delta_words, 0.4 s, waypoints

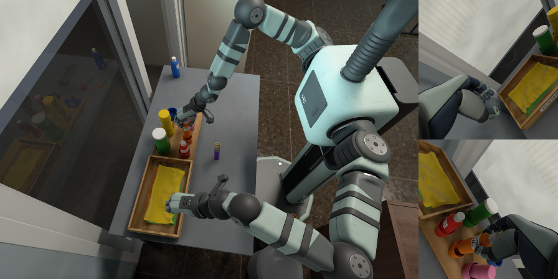R -88 828 547, 0 100 1, -100 0 -9, 26, tips 12 20 105, 17 58 105, 3 58 106, -10 53 102. L -76 714 179, -14 99 4, 97 14 -19, 24, tips 12 -21 104, 17 -58 105, 3 -58 105, -10 -58 102. Base. Camera 971, 1 87 50, 100 -1 0

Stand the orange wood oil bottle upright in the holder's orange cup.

R right 1 down 8 away 1 close 15t501517496i500491498m501493498r500500500 L right 0 tipaway 0 open 1t501501501i500499500m500499501r500501500 B500500500
